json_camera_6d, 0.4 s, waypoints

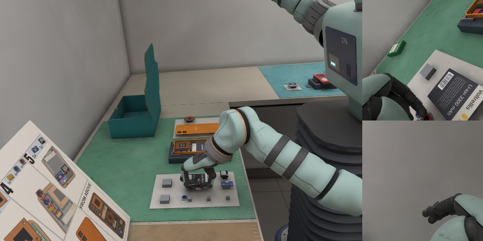R 84 -357 815, -39 82 -43, -91 -26 32, 81, tips 13 -10 103, 18 89 104, 3 90 105. L 40 165 719, 8 90 43, 98 1 -19, 3, tips 15 -27 91, 15 -48 92, 5 -37 58. Camera 480, -8 -90 -42
{"right": {"position": [0.084, -0.357, 0.815], "rotation": [-0.148, -0.515, -0.844, -0.910, -0.264, 0.321], "gripper": 0.081, "thumb": [0.013, -0.010, 0.103], "index": [0.018, 0.089, 0.104], "middle": [0.003, 0.090, 0.105]}, "left": {"position": [0.040, 0.165, 0.719], "rotation": [0.171, -0.437, 0.883, 0.982, 0.006, -0.187], "gripper": 0.003, "thumb": [0.015, -0.027, 0.091], "index": [0.015, -0.048, 0.092], "middle": [0.005, -0.037, 0.058]}}

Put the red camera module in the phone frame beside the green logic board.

{"right": {"position": [0.084, -0.357, 0.816], "rotation": [-0.147, -0.516, -0.844, -0.910, -0.264, 0.320], "gripper": 0.081, "thumb": [0.013, -0.010, 0.103], "index": [0.018, 0.089, 0.104], "middle": [0.003, 0.090, 0.105]}, "left": {"position": [0.015, 0.115, 0.787], "rotation": [0.115, -0.448, 0.886, 0.993, 0.024, -0.117], "gripper": 0.000, "thumb": [0.015, -0.029, 0.090], "index": [0.015, -0.045, 0.091], "middle": [0.005, -0.037, 0.058]}}
